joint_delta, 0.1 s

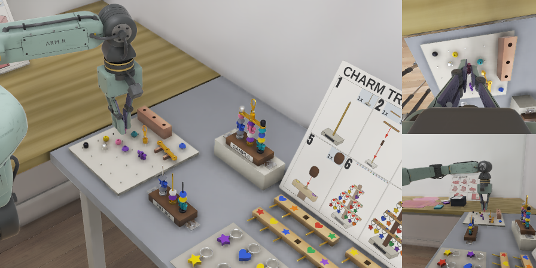R joints -66 98 88 100 -98 -91 -101, 721 135 63, 0 0 -100, 92 -40 0, 7. Torso joints 611. Base. Camera -168 -657 935, 67 43 -61, 56 -83 2

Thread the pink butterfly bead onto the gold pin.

R509523483562473499411497 B500500500
